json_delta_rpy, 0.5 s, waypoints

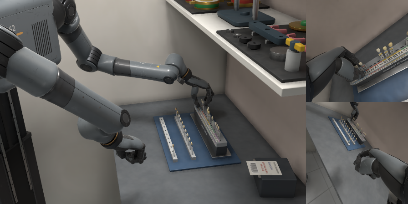R 442 -18 157, 1 0 -100, 46 89 0, 0, tips 36 77 95, 30 110 121, 6 41 65, -13 37 59. L 484 572 103, 6 4 -100, -81 -58 -7, 25, tips 23 -29 124, 25 -64 125, 6 -76 125, -15 -76 121. Base. Camera 890 -783 804, -38 81 -44, 91 41 -4

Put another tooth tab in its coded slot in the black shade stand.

{"right": {"position": {"x": 0.0, "y": -0.1, "z": 0.0}, "index": {"index_x": -0.1, "index_y": 0.0, "index_z": 0.0}, "middle": {"middle_x": 0.0, "middle_y": -0.2, "middle_z": 0.4}, "ring": {"ring_x": 0.2, "ring_y": -0.2, "ring_z": 0.0}}, "left": {"position": {"x": -1.7, "y": -29.9, "z": 48.8}, "rotation": {"roll": 0.5, "pitch": 0.1, "yaw": 0.0}, "grip": 0.25, "thumb": {"thumb_x": 0.0, "thumb_y": -0.5, "thumb_z": -0.1}, "index": {"index_x": -0.3, "index_y": -0.6, "index_z": 0.2}, "middle": {"middle_x": 0.0, "middle_y": 0.4, "middle_z": -0.1}, "ring": {"ring_x": -0.5, "ring_y": 0.0, "ring_z": 0.0}}}
